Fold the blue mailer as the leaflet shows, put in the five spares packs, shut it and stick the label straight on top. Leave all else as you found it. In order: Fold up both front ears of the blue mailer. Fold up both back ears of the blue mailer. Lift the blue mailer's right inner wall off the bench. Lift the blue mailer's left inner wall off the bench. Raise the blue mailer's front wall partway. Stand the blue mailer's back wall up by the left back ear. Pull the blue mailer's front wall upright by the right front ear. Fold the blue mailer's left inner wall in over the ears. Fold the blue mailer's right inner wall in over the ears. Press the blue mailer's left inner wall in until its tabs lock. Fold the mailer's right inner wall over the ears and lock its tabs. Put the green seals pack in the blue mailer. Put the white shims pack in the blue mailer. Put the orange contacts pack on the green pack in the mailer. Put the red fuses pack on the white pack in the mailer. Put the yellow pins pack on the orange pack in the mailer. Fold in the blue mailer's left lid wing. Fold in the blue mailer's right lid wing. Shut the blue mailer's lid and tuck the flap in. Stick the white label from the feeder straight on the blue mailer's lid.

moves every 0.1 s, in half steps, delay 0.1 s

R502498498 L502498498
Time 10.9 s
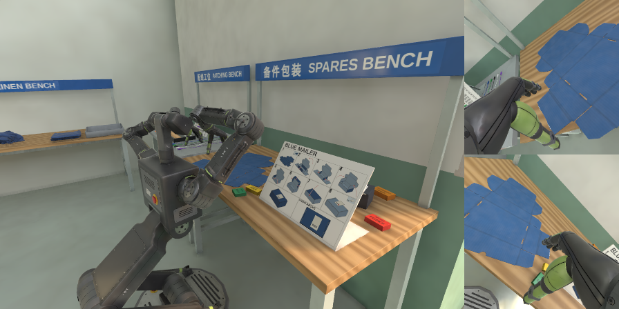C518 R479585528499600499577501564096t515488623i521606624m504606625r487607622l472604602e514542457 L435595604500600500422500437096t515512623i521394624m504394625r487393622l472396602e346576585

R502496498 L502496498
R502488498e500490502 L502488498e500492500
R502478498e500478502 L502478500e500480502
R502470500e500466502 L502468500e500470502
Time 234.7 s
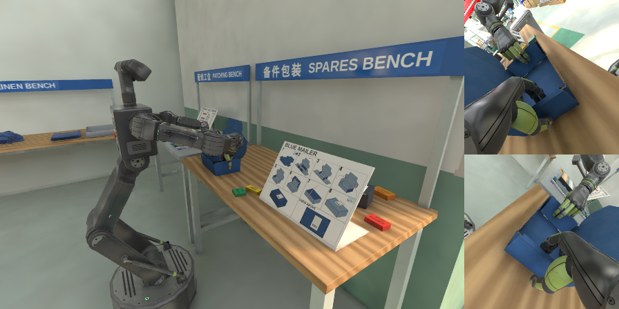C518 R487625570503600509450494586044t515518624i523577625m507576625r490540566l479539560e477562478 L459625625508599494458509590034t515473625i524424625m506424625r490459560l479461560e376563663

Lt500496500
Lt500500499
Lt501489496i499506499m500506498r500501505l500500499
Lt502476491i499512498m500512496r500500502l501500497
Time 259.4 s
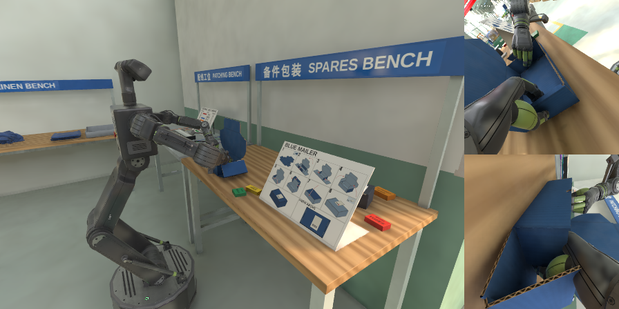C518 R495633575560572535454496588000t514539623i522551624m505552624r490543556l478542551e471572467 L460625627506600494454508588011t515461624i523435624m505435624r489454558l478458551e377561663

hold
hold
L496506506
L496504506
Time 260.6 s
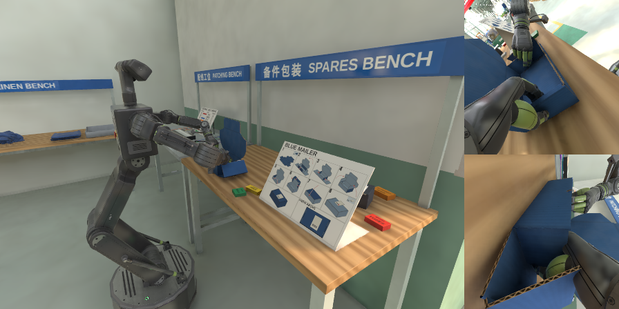C518 R495633575560572535453496588000t514539623i522551624m505552624r490543556l478542551e471572467 L459624627505600494454507588009t515461624i523437624m506437624r489455558l478458551e376561664

hold
hold
L500502504511498489500t501476489i499510497m500510497r500501499
L502506502522498478500t501480492i499508498m500507498
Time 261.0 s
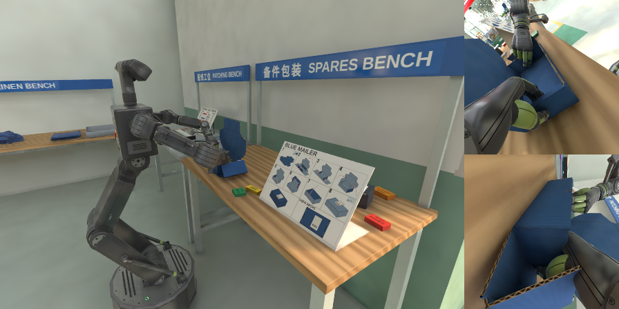C518 R495633575560572535453496588000t514539623i522551624m505552624r490543556l478542551e471572467 L459624627506600495454507588009t515461624i523437624m506437624r489455558l478458551e376561664

L502508500526498474500t500484493i500506498m500506498r500501499
L502512500526498476500t500486495i500505499m500505499r500501499e485482509
L504514500524500482500t499488495i500504499m500504499
L504520500523502488500t499489496r500501499
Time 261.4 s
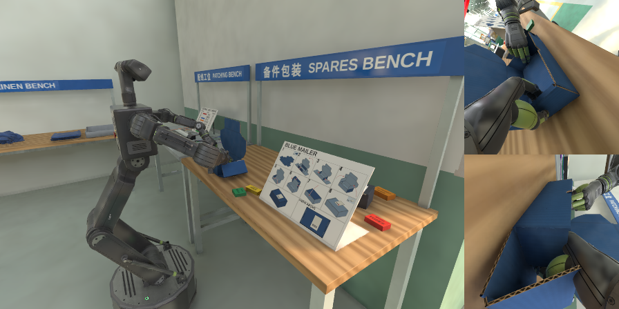C518 R495633575560572535454496589000t514539623i522551624m505552624r490543556l478542551e471572467 L460625627524596513453500588009t515460624i524436625m506436624r490456557l478458550e372558666

L504524502521500492500t499490496i499504499m500504499
L502526502519500494500t499490497m500503499
L502522504512500497500t500490497
Lt500490497
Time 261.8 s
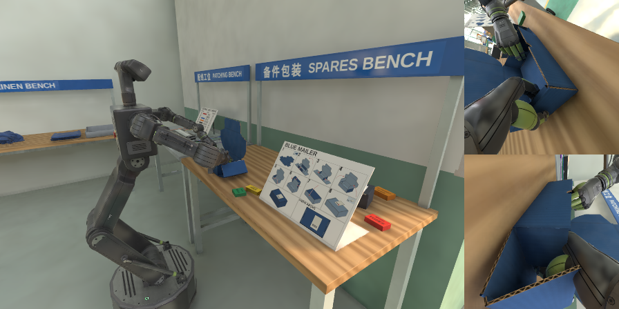C518 R495633575560572534454496589000t514539623i522551624m505552624r490543556l478542551e471572468 L461627627531592525453491588010t514462624i523436625m507436624r490457555l478458550e373555666

Lt502489496i499504499m499504499
hold
Lt502486495i499505499m499505499
L499514506498500502500t503477490i499510497m500510496r500501502l500501501
L499512506494500499500t504470485i498514495m500513494
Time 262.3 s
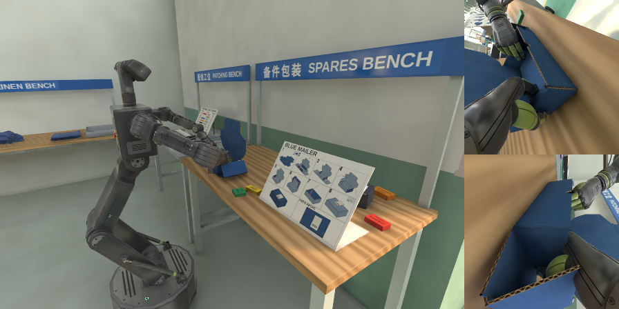C518 R495633575560572534454496589000t514539623i522551624m505552624r490543556l478542551e471572467 L461627627531592525454492588010t514461624i523436625m506437624r490457555l478458550e372555666

L499512506490500499500t505469485r500500501
L497510506488498499500l501500500
L499510506490498499500t505469484i499512496m499511495
L499510506492500499500
